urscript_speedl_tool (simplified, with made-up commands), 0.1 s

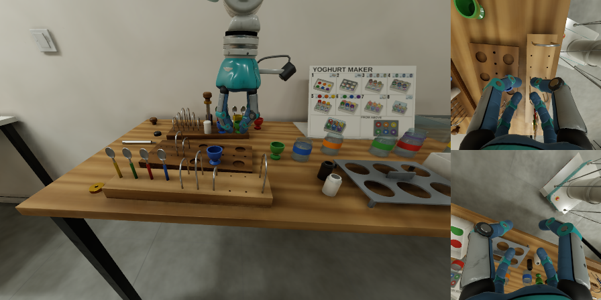R 400 93 73, 0 100 1, -92 -1 39, 59, tips 0 -36 123, 36 0 123, 0 36 123, -36 0 123. L 24 122 317, -1 100 2, 66 2 -75, 24, tips 0 19 123, 18 0 123, 0 -19 123, -18 0 123. Base. Head 24 30. Camera 284, 0 50 87, 100 0 0

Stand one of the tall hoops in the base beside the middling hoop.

right: speedl(in_tool([0.000, 0.000, 0.000, 0.00, 0.00, 0.00]), a=5)
right: rq_move(135)
right: set_thumb([0.000, 0.000, 0.000])
right: set_index([0.000, 0.000, 0.000])
right: set_middle([0.000, 0.000, 0.000])
right: set_ring([0.000, 0.000, 0.000])
left: speedl(in_tool([0.044, 0.192, 0.011, 0.00, 0.00, 0.00]), a=5)
left: rq_move(206)
left: set_thumb([0.000, 0.000, 0.000])
left: set_index([0.000, 0.000, 0.000])
left: set_middle([0.000, 0.000, 0.000])
left: set_ring([0.000, 0.000, 0.000])
set_base([0.000, 0.000, 0.00])
set_head([0.00, 0.00])
